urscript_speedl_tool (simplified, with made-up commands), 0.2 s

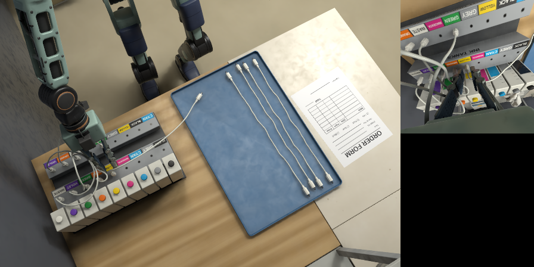R -269 1029 188, 21 89 -41, 89 0 45, 21. Base. Camera 1160, 0 96 26, 100 0 0

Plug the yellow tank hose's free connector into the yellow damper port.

speedl(in_tool([-0.012, 0.025, -0.225, -0.12, 0.18, 0.26]), a=5)
rq_move(216)
set_base([0.000, 0.000, 0.00])
